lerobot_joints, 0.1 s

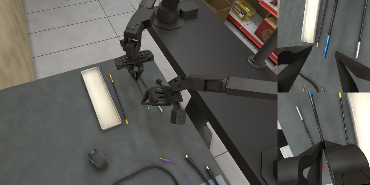R joints 43 33 72 10 66 132, 427 -82 101, 0 21 -98, 100 -3 -1, 5. L joints 53 25 92 -26 33 153, 428 54 104, 50 -28 -82, -84 6 -53, 52. Camera 632 361 737, -25 -49 -84, -92 39 4
{"right_j1.pos": 43.3, "right_j2.pos": 33.0, "right_j3.pos": 72.3, "right_j4.pos": 9.7, "right_j5.pos": 66.4, "right_j6.pos": 132.0, "right_grip.pos": 7, "left_j1.pos": 53.5, "left_j2.pos": 24.9, "left_j3.pos": 92.1, "left_j4.pos": -25.6, "left_j5.pos": 33.4, "left_j6.pos": 153.0, "left_grip.pos": 79}

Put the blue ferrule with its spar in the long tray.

{"right_j1.pos": 43.2, "right_j2.pos": 33.3, "right_j3.pos": 71.7, "right_j4.pos": 9.0, "right_j5.pos": 65.9, "right_j6.pos": 131.4, "right_grip.pos": 0, "left_j1.pos": 51.9, "left_j2.pos": 20.8, "left_j3.pos": 94.5, "left_j4.pos": -22.7, "left_j5.pos": 34.0, "left_j6.pos": 148.2, "left_grip.pos": 90}
